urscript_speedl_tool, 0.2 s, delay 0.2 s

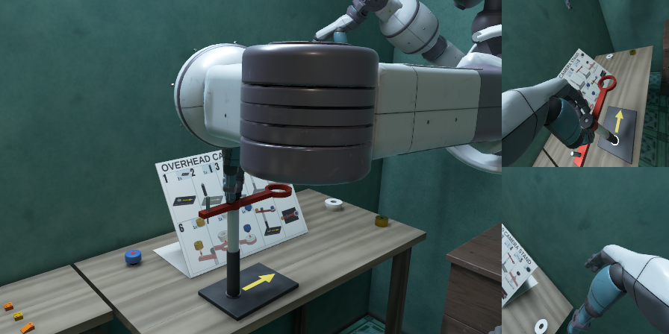R 244 159 1511, 0 100 0, -86 0 51, 119, tips 21 -14 152, 34 130 154, 9 130 155. L -37 351 941, 0 100 -2, -4 -2 -100, 36, tips 22 -30 153, 34 -86 154, 9 -85 154. Camera 627, 0 31 95, 100 -1 0

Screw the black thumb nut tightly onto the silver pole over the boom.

speedl(in_tool([0.000, 0.000, 0.000, 0.00, 0.00, 0.00]), a=5) # right
rq_move(0) # right
set_thumb([0.000, 0.000, 0.000]) # right
set_index([0.000, 0.000, 0.000]) # right
set_middle([0.000, 0.000, 0.000]) # right
speedl(in_tool([-0.001, -0.002, -0.001, 0.00, -0.01, -0.19]), a=5) # left
rq_move(199) # left
set_thumb([0.000, -0.011, 0.000]) # left
set_index([0.000, -0.007, 0.000]) # left
set_middle([0.000, 0.016, 0.000]) # left
